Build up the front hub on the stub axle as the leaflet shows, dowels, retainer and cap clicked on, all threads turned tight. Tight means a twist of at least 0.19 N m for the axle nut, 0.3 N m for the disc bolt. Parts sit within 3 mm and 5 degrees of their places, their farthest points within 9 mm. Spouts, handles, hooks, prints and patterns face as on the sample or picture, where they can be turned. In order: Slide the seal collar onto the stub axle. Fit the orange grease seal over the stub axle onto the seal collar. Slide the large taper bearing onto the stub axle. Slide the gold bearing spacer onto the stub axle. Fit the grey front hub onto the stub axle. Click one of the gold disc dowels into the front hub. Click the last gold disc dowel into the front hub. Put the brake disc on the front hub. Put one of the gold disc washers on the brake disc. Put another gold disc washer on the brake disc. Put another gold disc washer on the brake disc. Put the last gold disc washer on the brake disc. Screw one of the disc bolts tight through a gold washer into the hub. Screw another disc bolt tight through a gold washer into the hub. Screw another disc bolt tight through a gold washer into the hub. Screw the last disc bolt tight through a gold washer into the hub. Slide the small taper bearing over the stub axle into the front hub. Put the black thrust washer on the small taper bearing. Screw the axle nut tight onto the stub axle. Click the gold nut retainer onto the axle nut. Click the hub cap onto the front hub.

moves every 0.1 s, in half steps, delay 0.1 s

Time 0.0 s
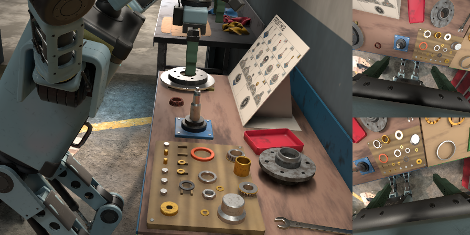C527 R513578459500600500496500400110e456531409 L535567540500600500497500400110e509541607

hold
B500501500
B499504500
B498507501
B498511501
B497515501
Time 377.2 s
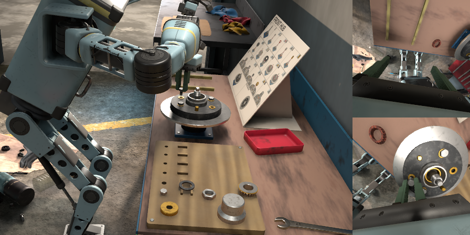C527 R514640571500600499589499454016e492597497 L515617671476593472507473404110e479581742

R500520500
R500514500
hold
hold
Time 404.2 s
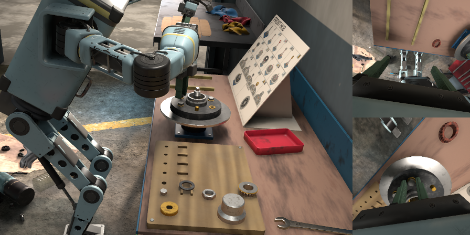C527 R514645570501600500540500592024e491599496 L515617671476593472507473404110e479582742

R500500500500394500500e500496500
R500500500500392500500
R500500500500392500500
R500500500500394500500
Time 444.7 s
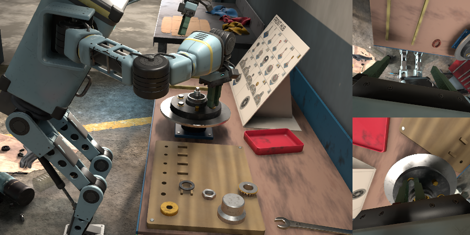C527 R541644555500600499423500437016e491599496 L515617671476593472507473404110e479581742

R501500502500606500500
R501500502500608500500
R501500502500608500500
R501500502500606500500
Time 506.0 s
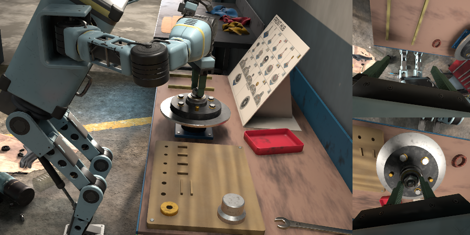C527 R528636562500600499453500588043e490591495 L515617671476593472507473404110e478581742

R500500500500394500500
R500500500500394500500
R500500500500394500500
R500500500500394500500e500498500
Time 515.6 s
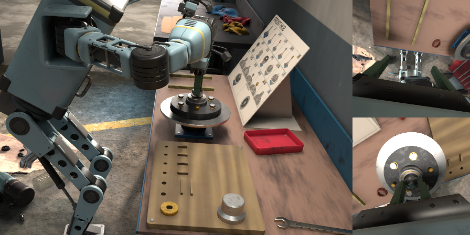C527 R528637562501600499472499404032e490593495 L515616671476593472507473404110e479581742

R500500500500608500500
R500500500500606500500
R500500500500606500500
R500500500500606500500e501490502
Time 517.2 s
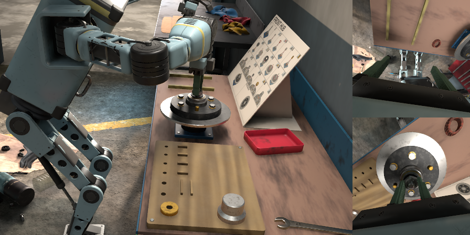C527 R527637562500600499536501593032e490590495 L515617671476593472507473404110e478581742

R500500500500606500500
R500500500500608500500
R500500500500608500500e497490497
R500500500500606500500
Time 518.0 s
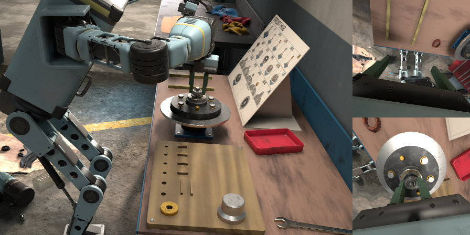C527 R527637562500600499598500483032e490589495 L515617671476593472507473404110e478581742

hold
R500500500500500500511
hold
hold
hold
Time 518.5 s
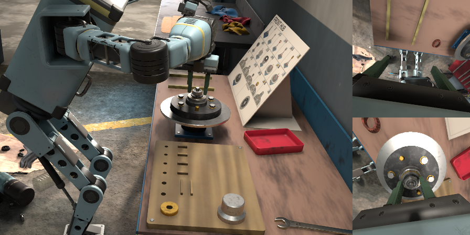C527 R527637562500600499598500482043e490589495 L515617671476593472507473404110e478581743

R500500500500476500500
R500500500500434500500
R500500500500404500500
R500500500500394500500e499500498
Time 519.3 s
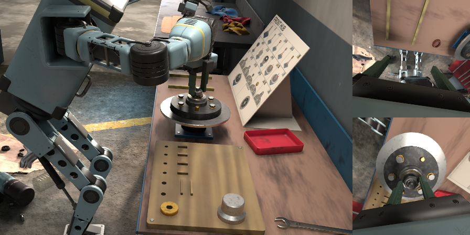C527 R527637562500600500566500575043e490590494 L515617671476593472507473404110e479581742

R500500500499394498500
R500500500500394500500
R500502500500392500500
R502500499500392500500e500500500
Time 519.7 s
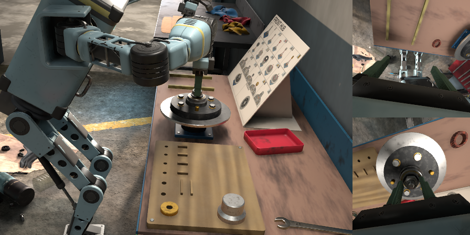C527 R527637562500600499492501600043e490591495 L515617671476593472507473404110e479581742

R500500500500394500500
R500500500500394500500
R500502500500394500500
R500500500500394500500e499502498
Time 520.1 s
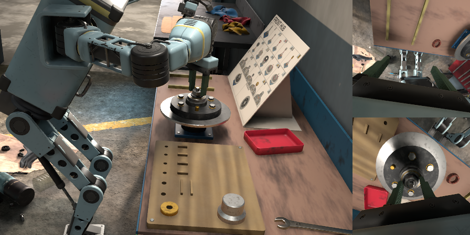C527 R527637562500600499422501563043e490592495 L515617671476593472507473404110e479581742

R500500500500394500500
R500498500500394500500
R500498500500394500500e500498500
R500500500500394500500
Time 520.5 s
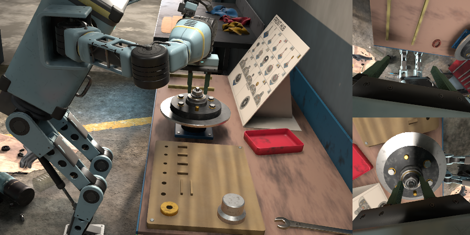C527 R528637562500600499401500487043e490592495 L515617671476593472507473404110e479582742

R500500500500394500500
R500500500500394500500
R500500500500394500500e500500500
R500502500500392500500
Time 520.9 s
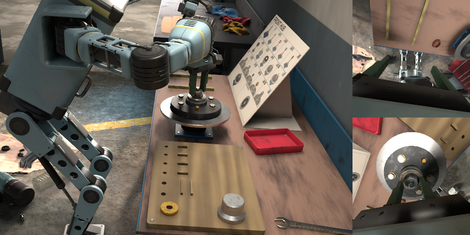C527 R528637562501600499440500420043e490593495 L515617671476593472507473404110e479582742

R500500500500392500500
R500500500500394500500e501498502
R500500500500418500500
R500500500500460500500
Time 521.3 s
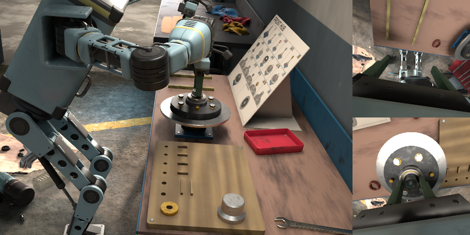C527 R528637562501600499517499401043e490593495 L515616671476593472507473404110e479581742

hold
hold
R500500500500502500460
R500500500500502500460
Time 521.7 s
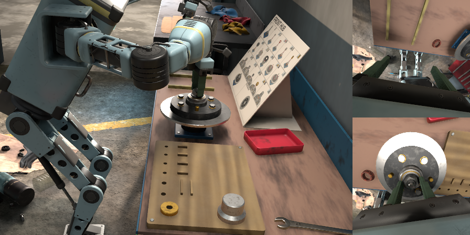C527 R528637562501600499534499406043e490593495 L515617671476593472507473404110e479581742

R500500500500500500460
R500500500500500500490
R500500500500524500490
R500500500500566500490
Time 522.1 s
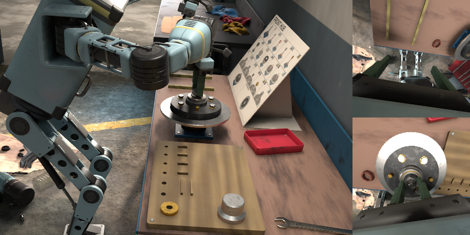C527 R528637562501600499531499405032e490593495 L515617671476593472507473404110e479581742

R500500500500596500500
R500500500500606500500
R500500500500606500500e500494500
R500500500500606500500
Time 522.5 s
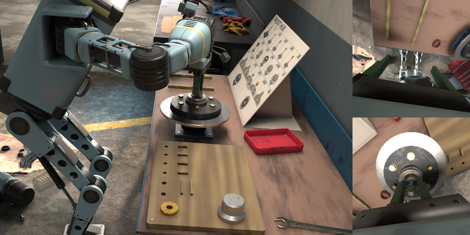C527 R528637562501600499462499407032e490593495 L515617671476593472507473404110e479581742

R500500500500608500500
R500500500500608500500
R500500500500606500500e501490502
R500500500500606500500
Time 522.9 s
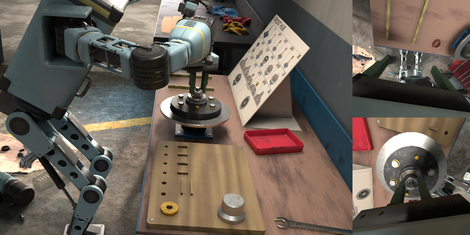C527 R528637562501600499407500463032e490593495 L515617671476593472507473404110e479581742

R500500500500606500500
R500500500500606500500
R500500500500608500500
R500500500500608500500e501492502
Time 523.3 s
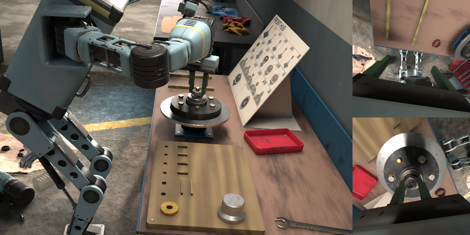C527 R527637562500600499409501541032e490592495 L515617671476593472507473404110e479581742

R500500500500606500500
R500500500500606500500
R500500500500606500500
R500500500500606500500
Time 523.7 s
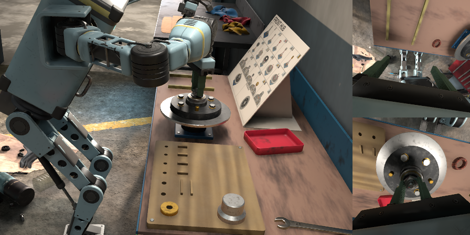C527 R527637562500600499467501594032e490591495 L515617671476593472507473404110e479581742

R500500500500608500500e500496500
R500500500500608500500
R500500500500606500500
R500500500500606500500e497490497
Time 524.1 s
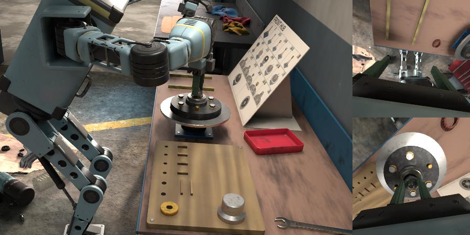C527 R527637562500600499545501589032e490591495 L515617671476593472507473404110e479582742

R500500500500606500500
R500500500500606500500
R500500500500608500500
R500500500500608500500
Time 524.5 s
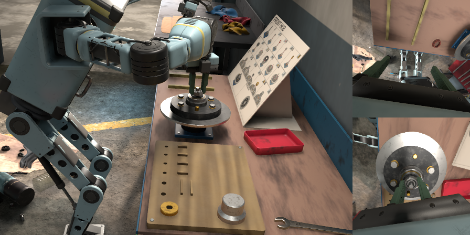C527 R527637562500600499596500529032e490590494 L515617671476593472507473404110e479581742

R500500500500582500500
R500500500500540500500
hold
hold
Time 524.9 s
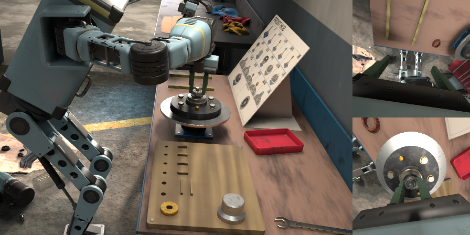C527 R527637562500600499598500481032e490590494 L515617671476593472507473404110e479581742

R500500500500500500511
hold
hold
hold
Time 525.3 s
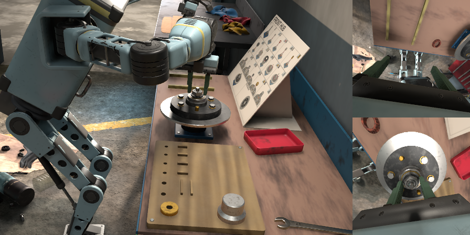C527 R527637562500600499598500481043e490590494 L515617671476593472507473404110e479581742

R500500500500492500500
R500500500500454500500e500498500
R500500500500414500500
R500500500500398500500
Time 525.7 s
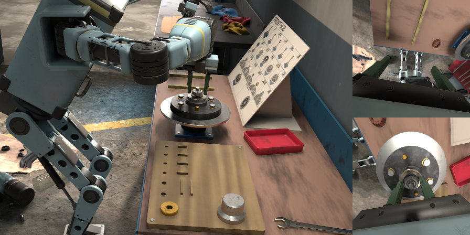C527 R527637562500600499600500505043e490590494 L515617671476593472507473404110e479581742

R500500500500394500500e500500500
R500500500500394500500
R500500500500394500500
R500500500500394500500
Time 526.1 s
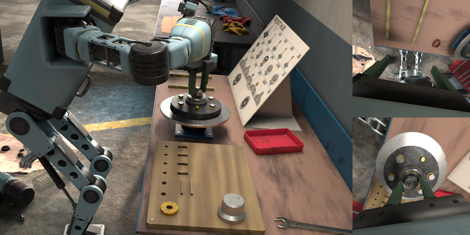C527 R527637562500600499566501575043e490590495 L515617671476593472507473404110e479581742

R502500499502394499500e500502500
R500500500502394499500
R500500500500394500500
R500500500499392498500e501496502
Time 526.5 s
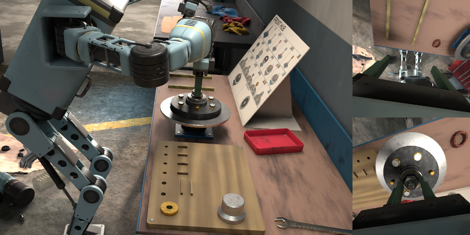C527 R527637562500600500492500600043e490591494 L515617671476593472507473404110e479582742

R500500500500394500500
R500500500500394500500
R500502500500394500500
R500500500500394500500
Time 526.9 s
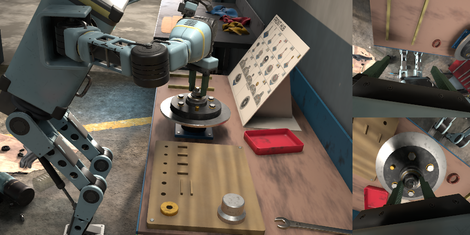C527 R528637563500600499422501563043e490591495 L515617671476593472507473404110e479581742

R500500500500394500500e500498500
R500500500500394500500
R499498498500392500500
R500500500500392500500
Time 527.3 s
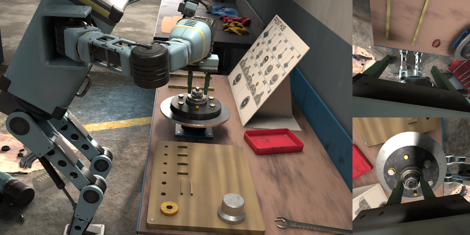C527 R528637562500600499401500488043e490592495 L515617671476593472507473404110e479581742

R500500500500394500500
R500500500500394500500e500498500
R500500500500394500500
R500500500500394500500
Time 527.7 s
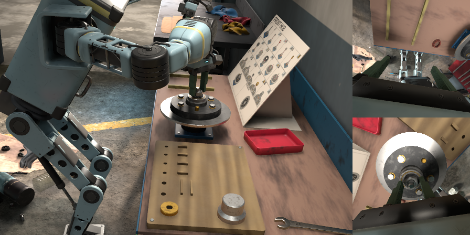C527 R528637562501600499440500420043e490593495 L515617671476593472507473404110e479582742

R500500500500394500500
R500502500500394500500e501498502
R500500500500400500500
R500498500500438500500
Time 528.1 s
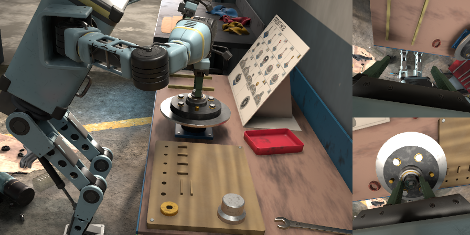C527 R528637562501600499516499401043e490593495 L515616671476593472507473404110e479581742

hold
hold
R500500500500500500460
R500500500500500500460
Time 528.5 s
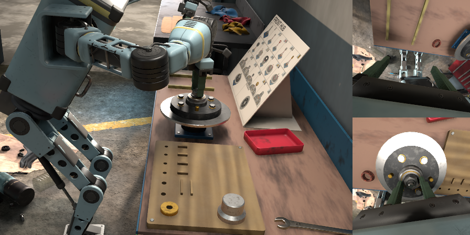C527 R527637562501600499533499406043e490593495 L515617671476593472507473404110e479581742

R500500500500500500460
hold
R500500500500506500500
R500500500500532500500
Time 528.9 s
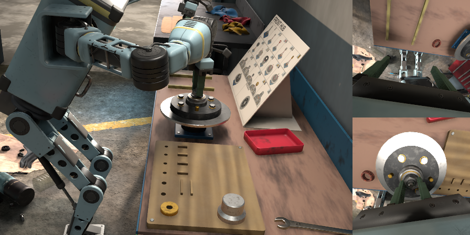C527 R528637562501600499533499406032e490593495 L515617671476593472507473404110e479581742

R500500500500558500500
R500500500500570500500
R500500500500568500500
R500500500500542500500
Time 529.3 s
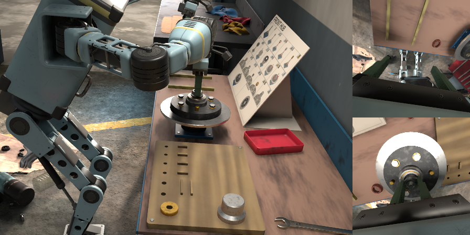C527 R528637562501600499491499400032e490594495 L515617671476593472507473404110e479581742

R500500500500516500500
hold
hold
R500500500500544500500e500492500
